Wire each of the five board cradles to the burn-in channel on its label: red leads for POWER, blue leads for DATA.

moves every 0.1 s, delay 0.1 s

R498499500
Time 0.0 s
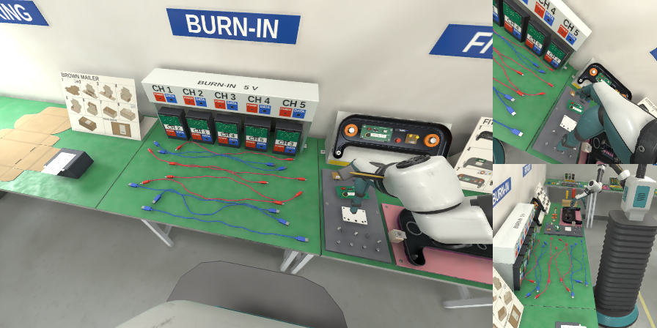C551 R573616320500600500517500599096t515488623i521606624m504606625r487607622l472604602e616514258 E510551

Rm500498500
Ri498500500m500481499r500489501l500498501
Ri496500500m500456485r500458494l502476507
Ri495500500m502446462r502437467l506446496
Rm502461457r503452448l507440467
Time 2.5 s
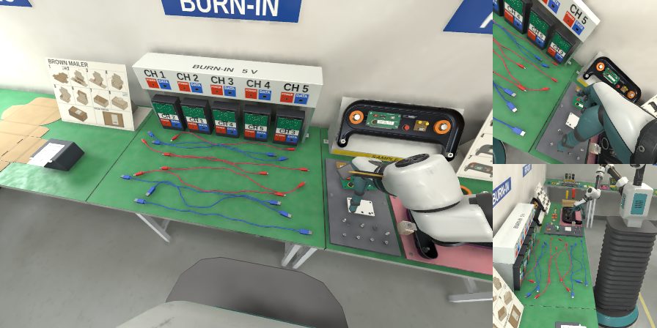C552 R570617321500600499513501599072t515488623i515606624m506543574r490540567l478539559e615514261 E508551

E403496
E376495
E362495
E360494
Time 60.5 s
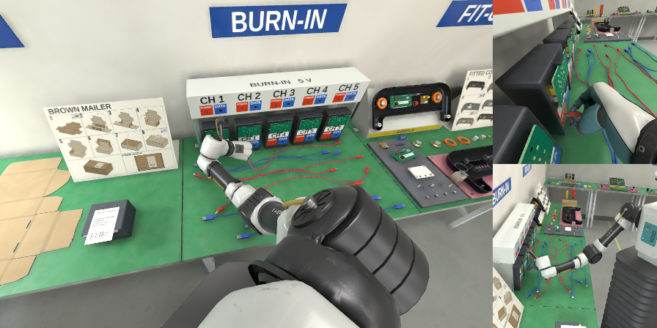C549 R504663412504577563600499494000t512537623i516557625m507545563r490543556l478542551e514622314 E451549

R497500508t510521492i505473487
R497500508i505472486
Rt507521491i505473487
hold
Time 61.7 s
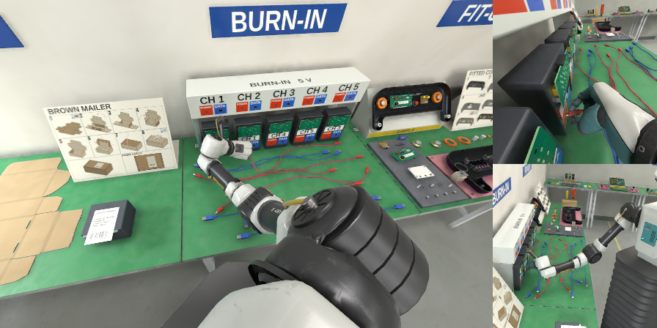C549 R504663412501577564600499499000t509540622i518560626m507545563r490543556l478542551e517624312 E451549

R499497498500497500500t499495499i499504499
R500497498503497500500t503492501i499505499m500498503r500498504l500498504
R501498498506496500500t505493502m500499503r500499504l500499503
R502499497510494501500i499501500m500499507r500500505l501498505
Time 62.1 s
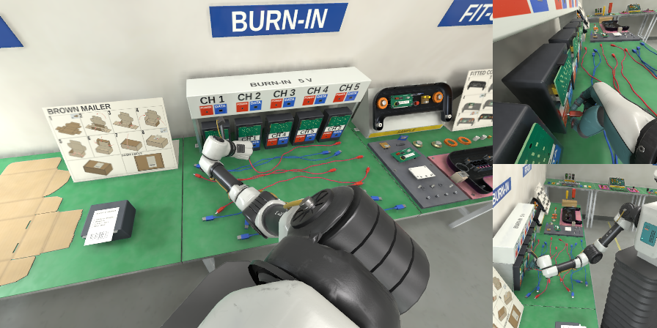C549 R504663411497576565600500505007t510532622i516565625m507544565r490541558l478541553e521626309 E451549

R502499498513492502500t503498501m500500505r500499505l500499503
R503500497515490502500t502499501r500500503l500500503
R502499497514490501500m499500502r500500502l500500503
R501498497509494501500m499500502r500500502l500500502
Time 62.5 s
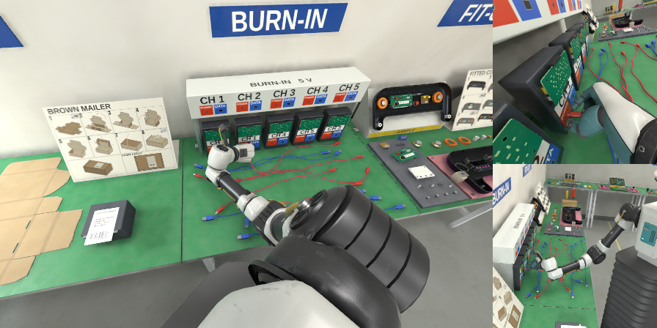C549 R504663411487563577599500516011t514529624i515566625m507544570r490541563l478540557e529630303 E451549

Rm500500502
Rm500500502l501500501
R499499499m500500502r500499501
Rm500500502
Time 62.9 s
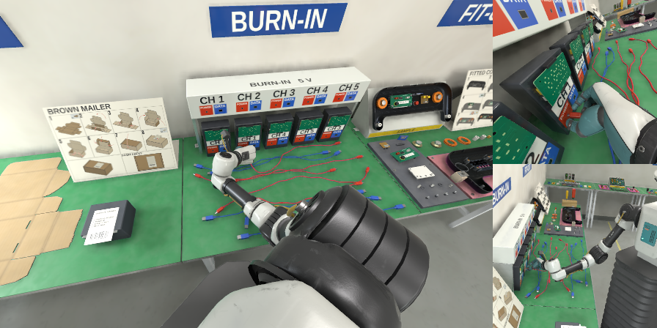C549 R504663411484559579598500519011t514529624i515566625m506543573r490541565l479540559e530630302 E451549

R501501498
R504505496l500499500
R505507495t500505500i500495500
R504505495
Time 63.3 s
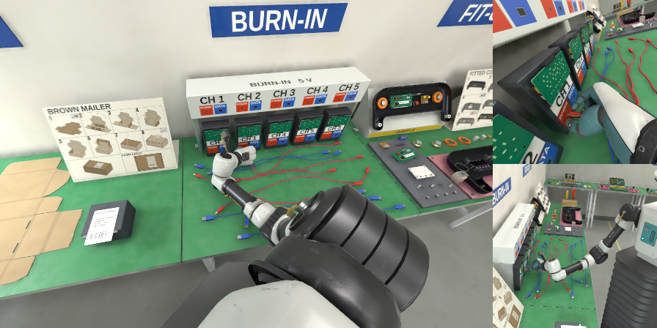C549 R505664410484559579598500519010t514529624i515565625m507543574r490540566l479539559e531631301 E451549

R502502497t501505500i501495500
R501500498t501505500i501495500
Rt500500499i501495500
Rt500499500i501495500
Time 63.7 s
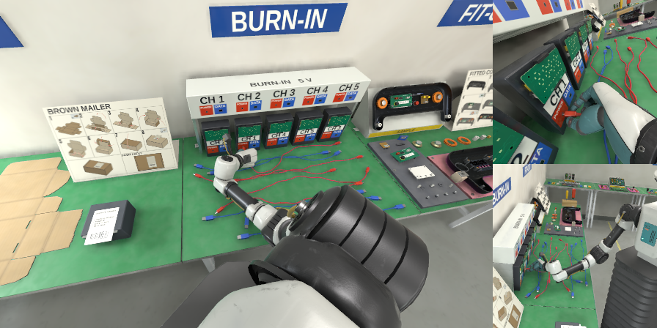C549 R506666410484559579598500519003t515533625i516559626m506543574r490540566l479539559e532631301 E451549

Rt500506499i500496499
Rt501516496i502488495m500500498r500500498l500501498
Rt502524492i503480491m500500497r500500497l501500497
R499498499t503528489i504476489m500500497l501500497
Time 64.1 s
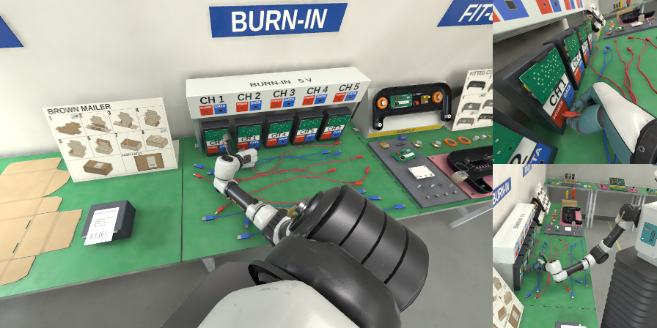C549 R506666410484559579598500519001t515534625i517556625m506543573r491540565l479539558e532631301 E451549

R497495498501501500500t503528488i502475487m500500497r500500497l501500497
R493492498500503500500t503528488m500500497r500500497
R493494500500507500500i503474487m500500497l500500498
R494496503500509500500m500500497r499500497l500500498
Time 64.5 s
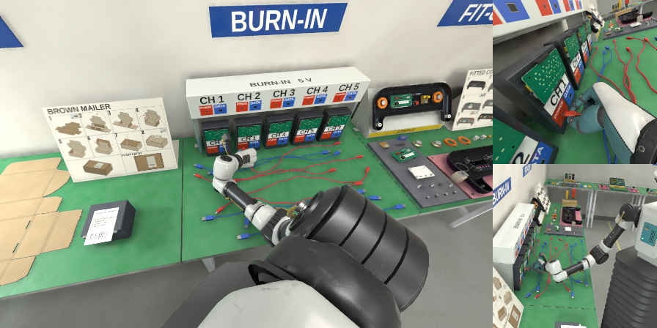C549 R504665409487559579599500516000t514536624i516556625m507543569r491540561l479539555e528630302 E451549

R494498505
R494498507501503500500m500500497r500501498l500501498
R495498508
R495497508
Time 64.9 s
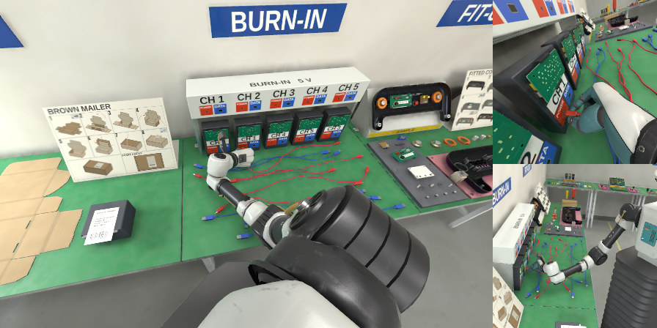C549 R504665410494559580600500508000t513537624i516557626m507544566r490540558l479540552e523629304 E451549

R496496508m500501498r500501499l500501499
hold
hold
Rr499501499l500501499
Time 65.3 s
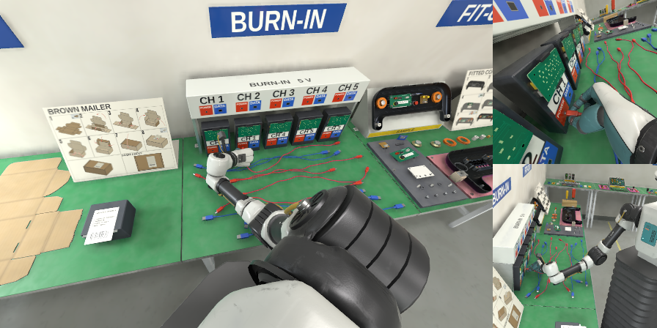C549 R503665411494559580600500508000t512537624i516558626m507545563r491541557l478541551e523629305 E451549

Rt506529487i506469485
R496495508t506530486i506468484r499501499
R495494508r500501499
R494493508t507529486i507467483
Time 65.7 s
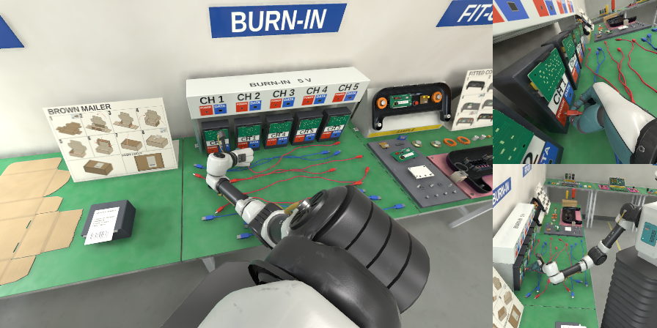C549 R503665411494559580600500508000t511539623i516559626m507545563r490542556l478542551e523629305 E451549

R494493508
R494495508
hold
R494496508
